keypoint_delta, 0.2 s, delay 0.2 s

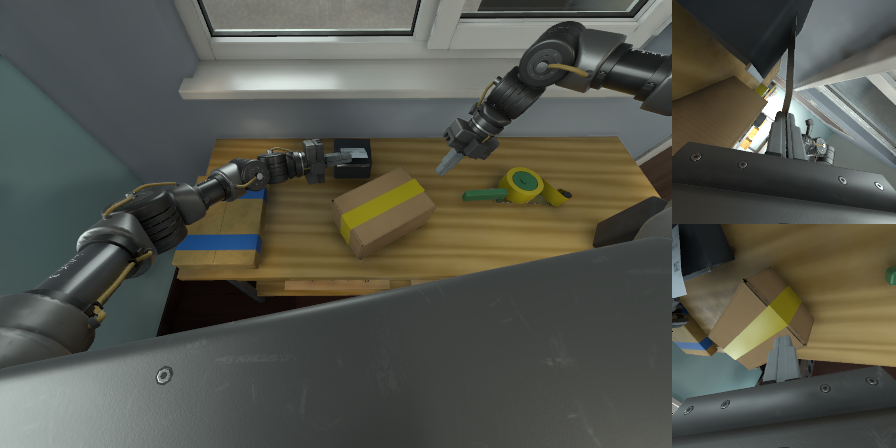R 272 516 423, -38 91 -16, 92 38 -4, 0. L 30 557 500, 95 14 29, 0 -90 44, 0. Base. Camera 694, 0 89 46, 100 0 0

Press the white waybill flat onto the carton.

R397463495506498479501500498 L500452498500491500500485509 B500500500
